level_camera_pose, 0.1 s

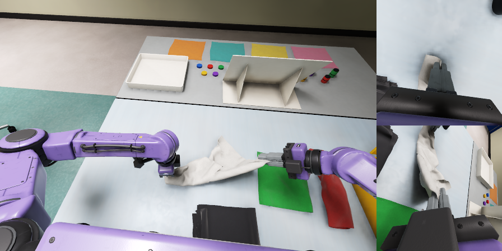R 251 517 233, -69 63 36, -28 -68 68, 6. L -75 631 231, -1 100 -1, -6 0 100, 3. Base. Head 6 54. Camera 684, 0 81 58, 100 0 0
R563629308431563536472432568006 L481658308499600499494500600003 B500500500 E500500

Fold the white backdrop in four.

R563629308431563536472432568000 L482659307500600500494500600006
